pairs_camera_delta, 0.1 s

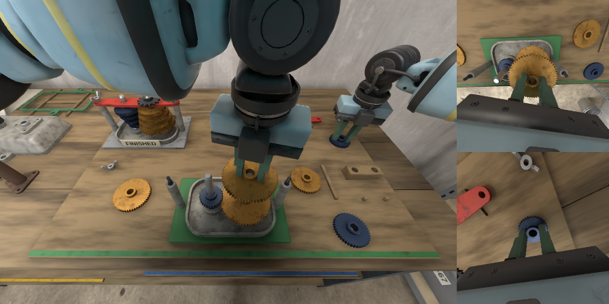R 345 -47 524, -1 66 75, 97 19 -16, 24. L 37 31 288, 0 66 75, 96 20 -17, 25. Base. Head 0 49. Camera 396, 0 -66 -75

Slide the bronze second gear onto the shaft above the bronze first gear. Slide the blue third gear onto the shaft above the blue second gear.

R: position x=+0 y=+1 z=+2 rotation rx=+0.0 ry=-0.1 rz=+0.0 grip=-24 | L: position x=+0 y=+13 z=+15 rotation rx=-0.1 ry=+0.0 rz=+0.0 grip=-25
